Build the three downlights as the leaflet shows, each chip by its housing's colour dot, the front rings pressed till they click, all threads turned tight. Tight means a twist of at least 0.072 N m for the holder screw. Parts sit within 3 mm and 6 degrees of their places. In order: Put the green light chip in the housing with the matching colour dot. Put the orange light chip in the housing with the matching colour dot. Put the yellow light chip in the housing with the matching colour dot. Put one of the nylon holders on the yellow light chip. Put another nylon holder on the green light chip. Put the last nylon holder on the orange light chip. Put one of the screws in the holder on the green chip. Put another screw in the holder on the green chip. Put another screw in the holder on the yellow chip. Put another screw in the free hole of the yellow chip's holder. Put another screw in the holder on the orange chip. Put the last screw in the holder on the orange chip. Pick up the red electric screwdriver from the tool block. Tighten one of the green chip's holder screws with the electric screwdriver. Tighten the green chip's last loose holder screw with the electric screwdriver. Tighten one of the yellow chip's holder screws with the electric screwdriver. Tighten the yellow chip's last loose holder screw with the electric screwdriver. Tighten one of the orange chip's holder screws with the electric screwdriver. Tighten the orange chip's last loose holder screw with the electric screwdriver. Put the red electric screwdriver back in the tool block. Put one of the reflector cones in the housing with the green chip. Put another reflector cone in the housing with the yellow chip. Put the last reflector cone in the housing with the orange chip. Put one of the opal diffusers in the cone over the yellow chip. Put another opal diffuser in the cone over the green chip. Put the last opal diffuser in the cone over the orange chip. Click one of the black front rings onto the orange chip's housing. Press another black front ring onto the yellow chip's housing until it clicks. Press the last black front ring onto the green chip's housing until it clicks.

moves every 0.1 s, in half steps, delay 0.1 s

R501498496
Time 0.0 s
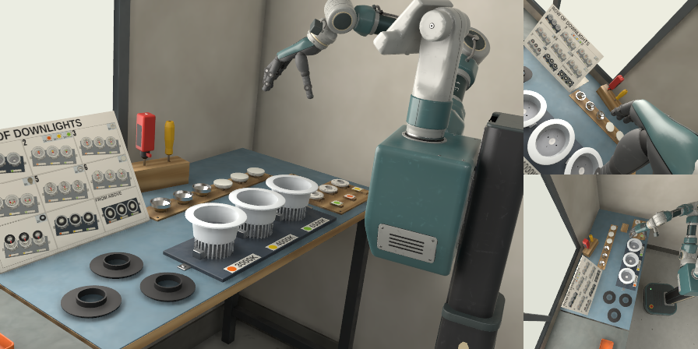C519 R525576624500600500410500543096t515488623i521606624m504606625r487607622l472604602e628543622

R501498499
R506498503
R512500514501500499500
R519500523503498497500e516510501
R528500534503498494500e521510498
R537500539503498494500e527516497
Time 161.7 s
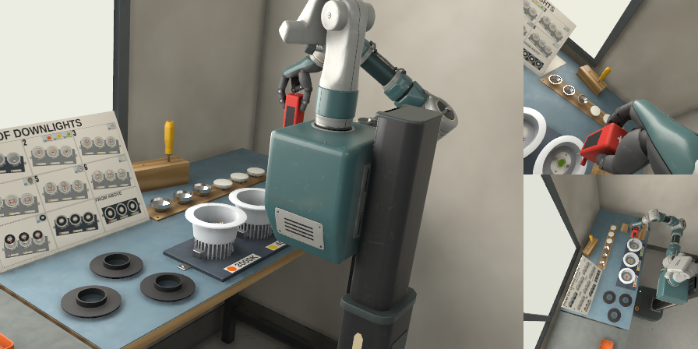C519 R535592646502600501418501557036t515518624i524569625m507569625r490543556l478542550e623588618

R517548491498498499500
R502532497
R499512497e507510492
Re503508499
hold
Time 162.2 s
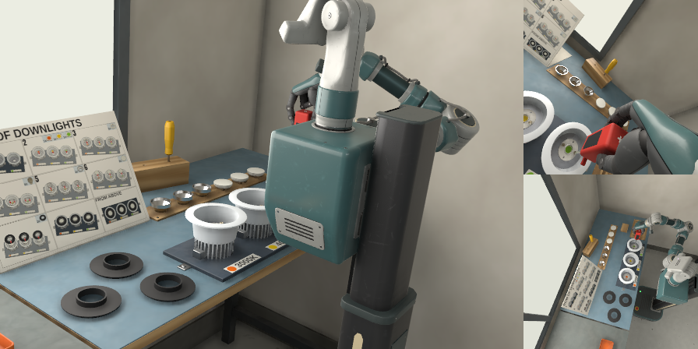C519 R538601645502600500418502557036t515518624i524569625m507569625r490543556l478542550e628589613

hold
hold
hold
R498498499
hold
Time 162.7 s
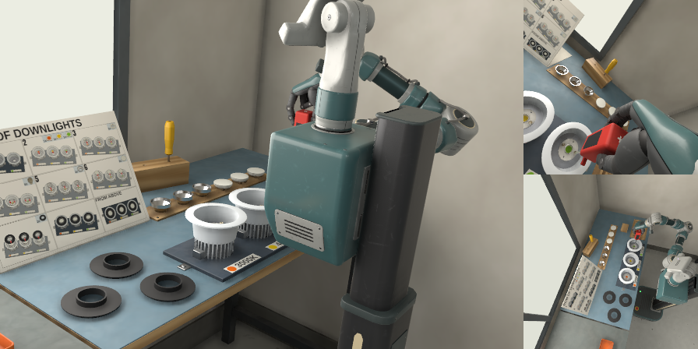C519 R538600645502600500418502557036t515518624i524569625m507569625r490543556l478542550e628590613

R498496499
hold
hold
hold
R498504499
R497512501
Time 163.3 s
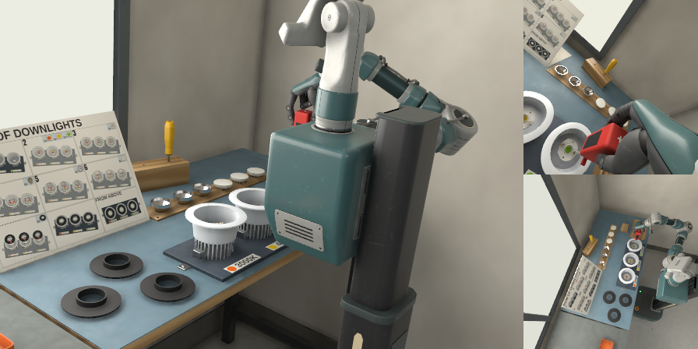C519 R538601645502600500418502557036t515518624i524569625m507569625r490543556l478542550e628590614

R497514501
R498510499
R499506497502500501500t504532491
R499506497
R500508496
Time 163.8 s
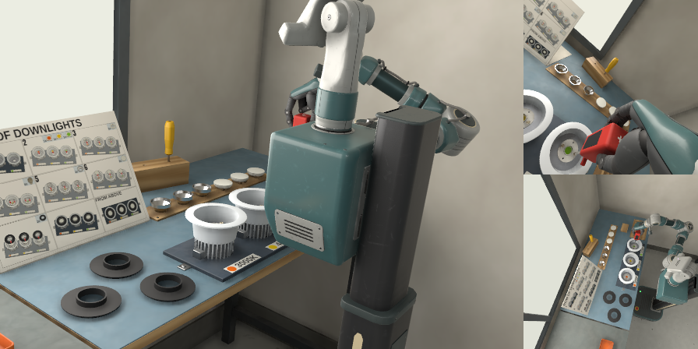C519 R538603646502600501418501557036t516518624i524569625m507569625r490543556l478542550e629590613

R499510497
R499510497
hold
hold
R498510499
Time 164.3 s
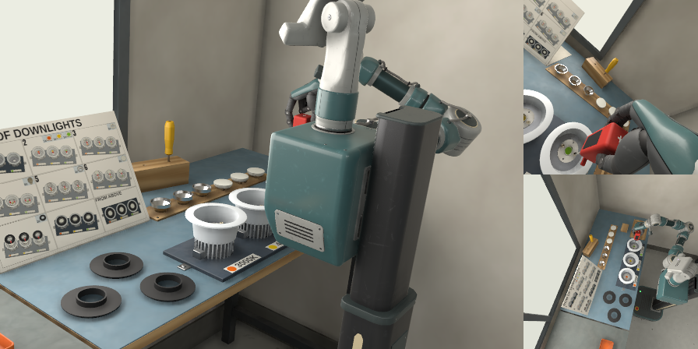C519 R538604646502600501418501557036t516518624i524569625m507569625r490543556l478542550e629590612

hold
R498510499
hold
hold
hold
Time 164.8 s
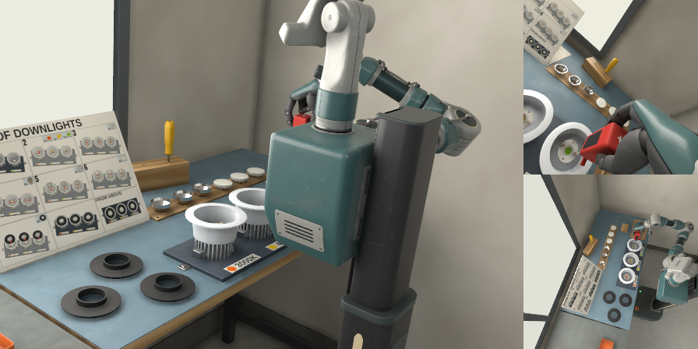C519 R538604646502600501418501557036t516518624i524569625m507569625r490543556l478542550e629590612

R499510497
hold
hold
hold
hold
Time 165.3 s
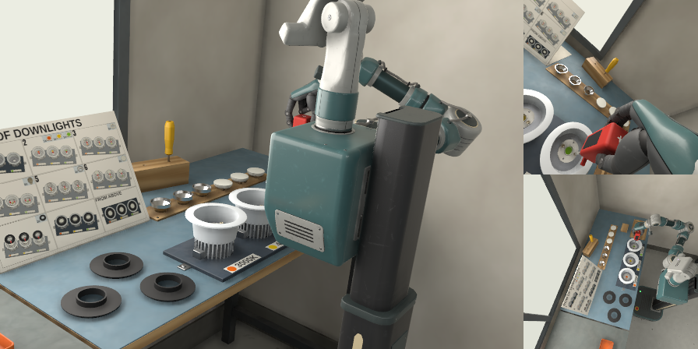C519 R538604645502600501418501557036t516518624i524569625m507569625r490543556l478542550e629590612

hold
hold
R498510499
Rt502532491m499485495
hold
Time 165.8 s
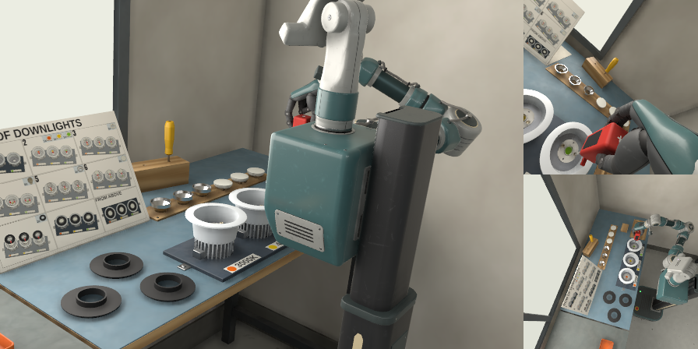C519 R538604646502600501418501557036t516518624i524569625m507569625r490543556l478542550e629590612

hold
hold
R499510497
hold
hold
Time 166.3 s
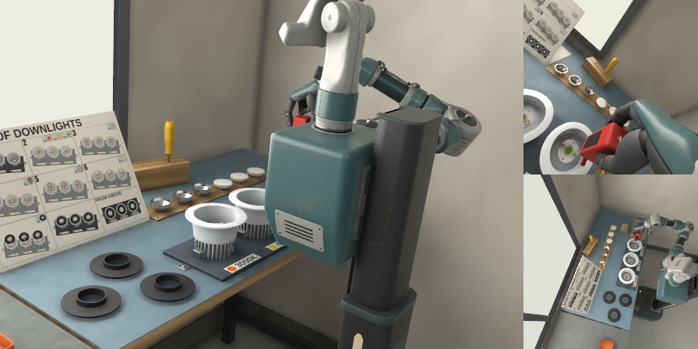C519 R538604646502600501418501557036t516518624i524569625m506569626r490543556l478542550e629590612

hold
hold
R500510500
hold
hold
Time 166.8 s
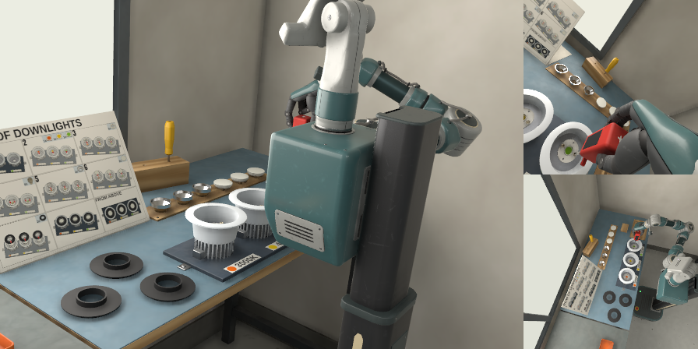C519 R538605646502600501418501557036t516518624i524569625m506569626r490543556l478542550e629590612

R499510497
hold
hold
hold
Rt512531491m498481493
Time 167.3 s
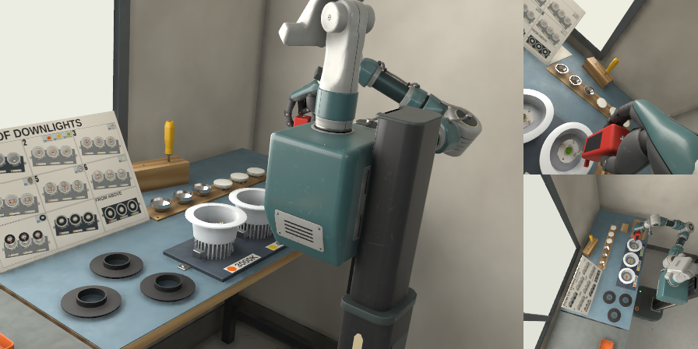C519 R537605646502600501417501556035t505519623i524566625m508572626r490543556l478542550e629590612

Rt517531492i498487496
Rt522532491i498489496m497480492
Rt525533491
Rt526533491
Rt527534491
hold
Rt527534490m497479493
